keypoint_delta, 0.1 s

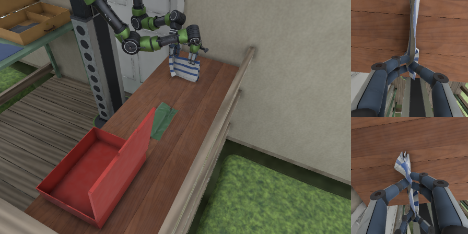R 140 821 1244, -4 100 3, -45 0 -89, 0, tips 0 -7 143, 12 9 145, -12 8 145. L 24 823 1303, 9 100 2, -44 6 -89, 0, tips 0 7 142, 12 -8 145, -12 -8 145. Base. Camera 973, 3 73 68, 100 -4 0

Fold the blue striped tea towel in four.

R477523456516495531516501532t500509496i500493497m500492497 L478524456515499532514493531t500493496i500507497m500507497 B500500500
